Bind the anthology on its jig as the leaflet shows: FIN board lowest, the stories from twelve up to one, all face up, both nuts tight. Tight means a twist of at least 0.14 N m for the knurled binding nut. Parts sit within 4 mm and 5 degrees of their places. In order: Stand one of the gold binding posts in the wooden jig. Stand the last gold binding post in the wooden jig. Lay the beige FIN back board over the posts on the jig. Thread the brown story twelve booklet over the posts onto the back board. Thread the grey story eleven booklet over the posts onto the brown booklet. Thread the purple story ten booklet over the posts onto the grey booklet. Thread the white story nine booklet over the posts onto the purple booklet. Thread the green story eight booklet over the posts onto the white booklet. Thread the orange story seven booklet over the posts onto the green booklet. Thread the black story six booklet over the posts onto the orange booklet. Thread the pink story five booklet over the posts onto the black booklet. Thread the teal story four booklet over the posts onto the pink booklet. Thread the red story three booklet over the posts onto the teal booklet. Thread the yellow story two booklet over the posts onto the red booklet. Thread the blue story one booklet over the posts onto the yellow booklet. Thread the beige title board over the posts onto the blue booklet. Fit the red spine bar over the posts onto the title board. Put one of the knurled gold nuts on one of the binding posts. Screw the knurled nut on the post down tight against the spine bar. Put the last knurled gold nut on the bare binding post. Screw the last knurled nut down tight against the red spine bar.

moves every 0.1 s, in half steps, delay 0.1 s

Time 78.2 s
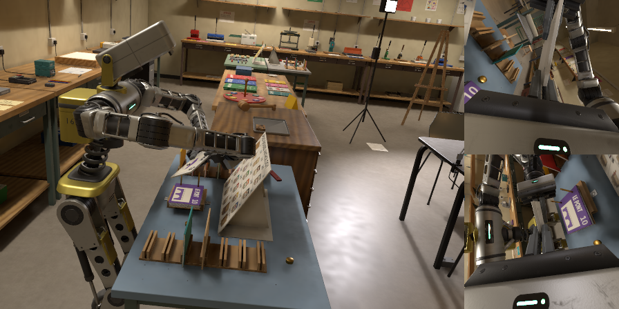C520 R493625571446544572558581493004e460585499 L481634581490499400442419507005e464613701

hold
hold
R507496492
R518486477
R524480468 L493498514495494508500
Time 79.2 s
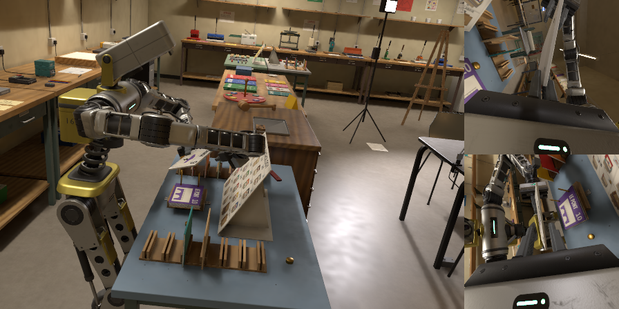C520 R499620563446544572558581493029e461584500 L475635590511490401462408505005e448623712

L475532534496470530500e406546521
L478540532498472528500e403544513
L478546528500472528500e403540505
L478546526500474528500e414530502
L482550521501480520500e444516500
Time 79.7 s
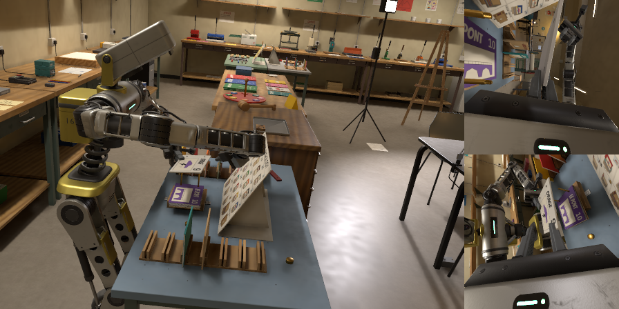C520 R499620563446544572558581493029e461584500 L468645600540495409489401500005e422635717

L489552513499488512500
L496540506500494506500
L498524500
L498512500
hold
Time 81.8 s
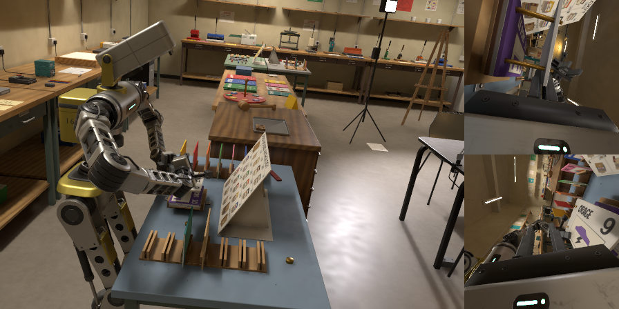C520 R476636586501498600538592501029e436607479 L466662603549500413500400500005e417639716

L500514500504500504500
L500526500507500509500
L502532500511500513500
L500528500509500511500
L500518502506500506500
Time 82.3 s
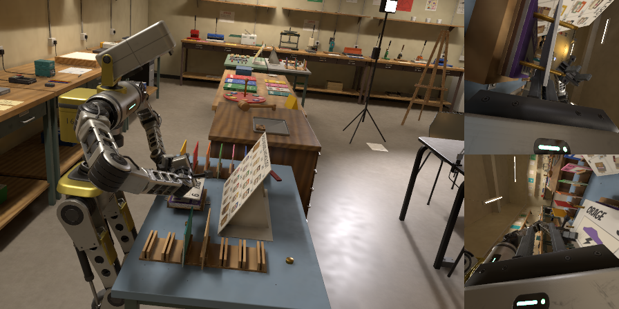C520 R476636586501498600538592501029e436607479 L466667603549510413508401493005e415640715

L500510502
hold
hold
hold
L500498498500500500517
hold
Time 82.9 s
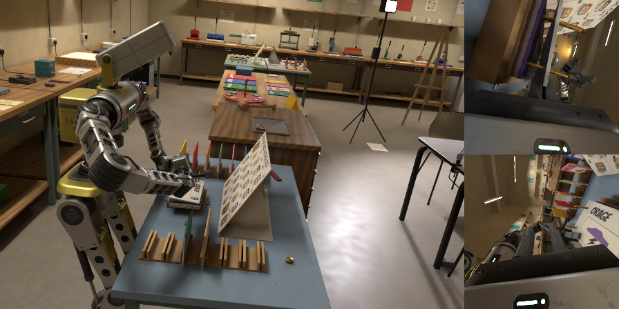C520 R476636586501498600538592501029e436607479 L466669603549512414510401492005e414641714

L500500500
hold
L496500496
L491500489
L482500477
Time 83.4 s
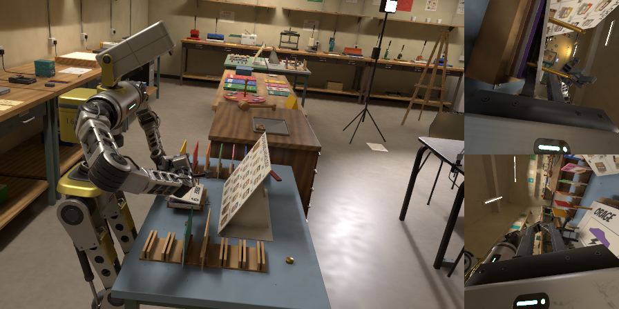C520 R476636586501498600538593501029e436607479 L465669602549512414510401492022e413642714

L471500464
L469496464
L478488476
L492460495501502490500
L509416517502510476500
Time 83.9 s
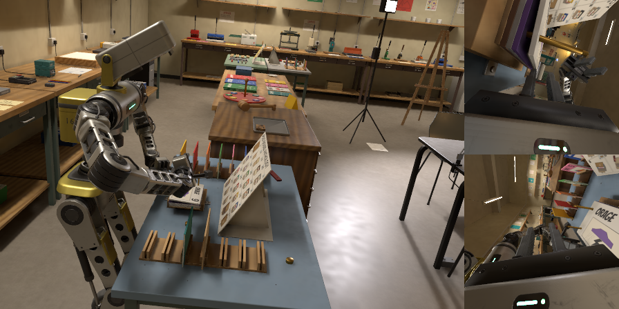C520 R476636586501498600538593501029e436607479 L459668595549512414510401492022e409647709

L516406523500514470500
L515434513498512474500e487488511
L512460501498510478500e441528480
L512472503499506482500e421542462
L513478509501506482500
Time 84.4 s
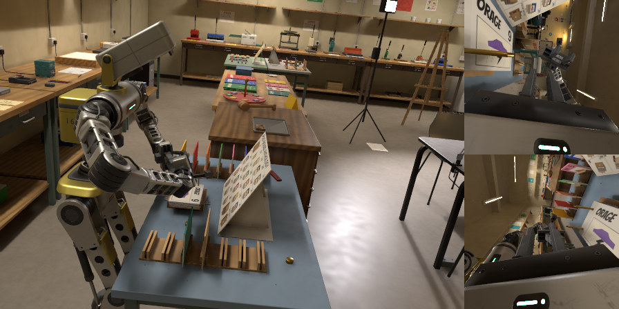C520 R476636586501498600538593501029e436607479 L462650598541501409486401492022e408643713

L513476509501506482500
L514474507499506482500
L512472505499508482500
L512472505499508482500
L521454510498514468500
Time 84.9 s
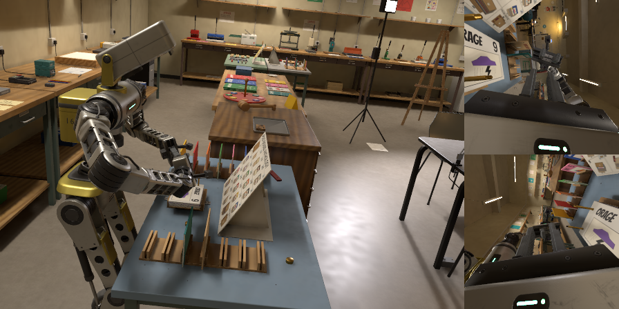C520 R476636586501498600538592501029e436607479 L465643600535495407469405493022e400649707

L537418517498524442500
L548406530505534426500
L551428546517536427500
L547470566537536438500
L546520590559532454500
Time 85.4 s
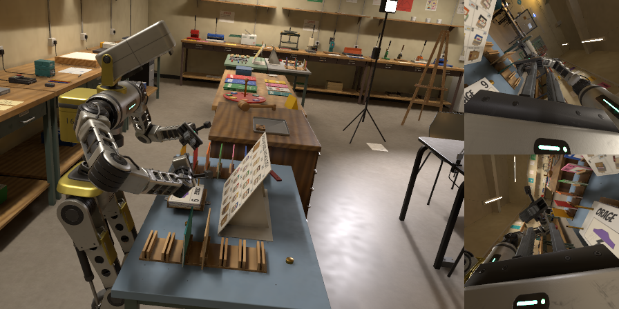C520 R476636586501498600538593501029e436607479 L476624607506489401425434502022e417653702

L548556610577528465500
L551570620583526468500
L553572624585524468500
L553570626587524468500
L555568628587524466500
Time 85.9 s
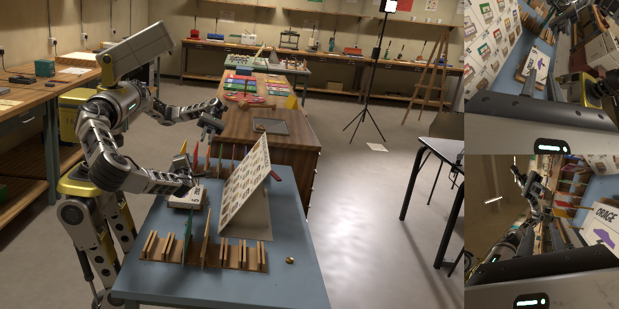C520 R476636586501498600538593501029e436607479 L490636637487557419405469494022e438631714

L557566630585524468500
L550556614574520473500
L536538583554514480500
L520524550533510486500
L507512521517504493500
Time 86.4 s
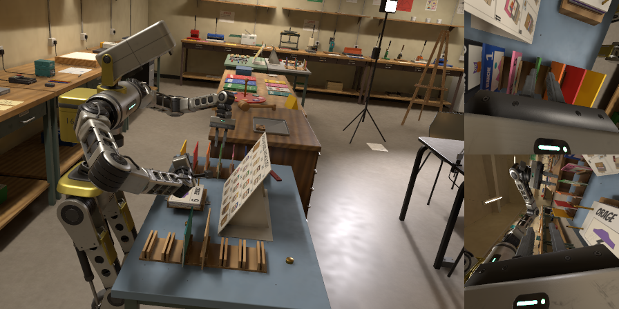C520 R476636586501498600538593501029e436607479 L503651668497597475400498501022e445621715

hold
L500502498
hold
hold
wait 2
L500512500500500500508
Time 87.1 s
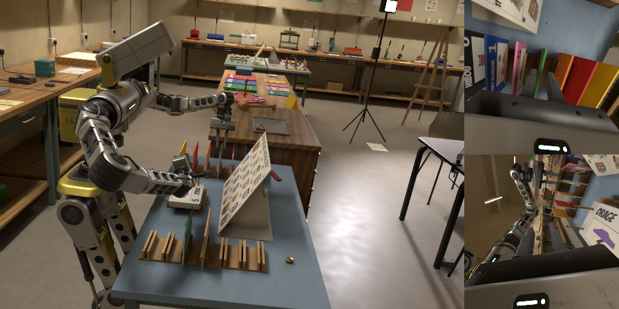C520 R476636586501498600538592501029e436607479 L504652671500598483400500503022e445621715

L500524500
L500538500
L500548500
L500540500
L500526500
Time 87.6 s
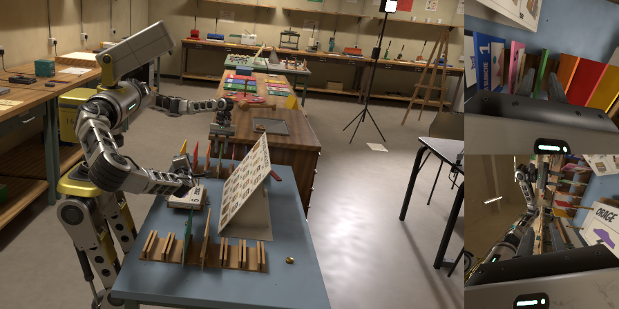C520 R476636586501498600538593501029e436607479 L504660671500598483400500503030e443623715

L500514500
L500504500
hold
hold
L500500500500500500470
hold
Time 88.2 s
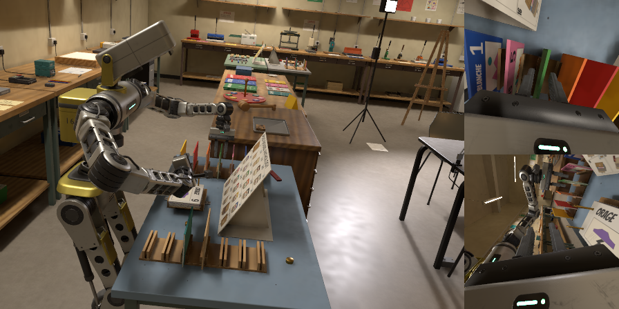C520 R476636586501498600538593501029e436607479 L504664671500598483400500503030e443624715

hold
hold
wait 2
L500488500
L500468500
L500436500
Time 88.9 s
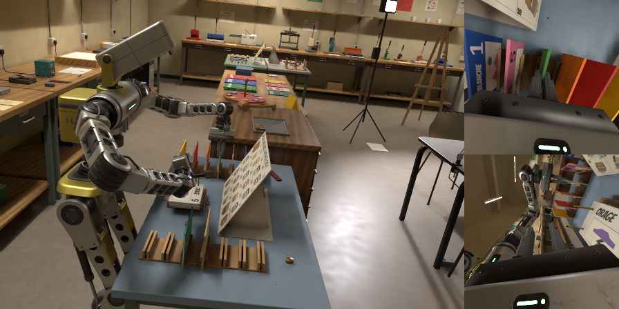C520 R476636586501498600538593501029e436607479 L504663671500598482400500503004e443624715

L500400498e524452506
L495382490498494504500e525426512
L482384473491482509500e521422510
L470396450485470515500e518436503
L459410425476456522500e514454499
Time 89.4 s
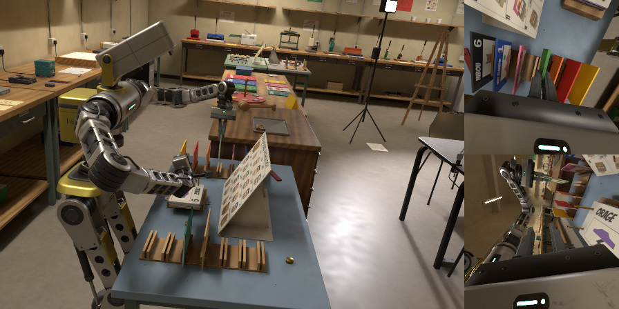C520 R476636586501498600538592501029e436607479 L503637668498598480400497497004e448610717

L459438405469458534500e523480488
L472474394462474549500
L486508387453492561500
R502500502 L496532383447506566500
R501500512 L484540387450508575500
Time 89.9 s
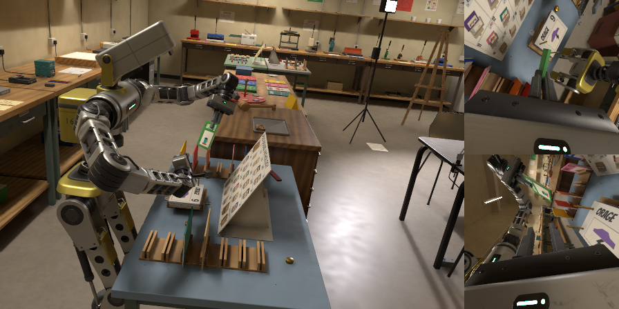C520 R476636586501498600538593501029e436607479 L494624642472581449413455477004e457608710

R500500530 L456540392464504586500
R500500550 L446530418479502575500
R499498568 L461514455493500546500
R499498566 L479506482501500520500e498510496
R501500546 Le500498502
